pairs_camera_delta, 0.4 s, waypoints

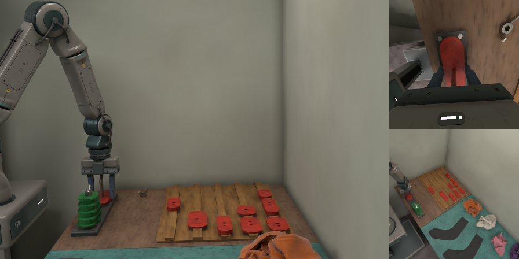R -290 206 1592, 3 99 16, 100 -3 -3, 51. Base. Camera 478, -3 -99 -16

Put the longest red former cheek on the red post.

position x=+0 y=+0 z=+0 rotation rx=+0.0 ry=-0.4 rz=-0.1 grip=+15 | base forward=+0 left=+0 turn_left=+0.0
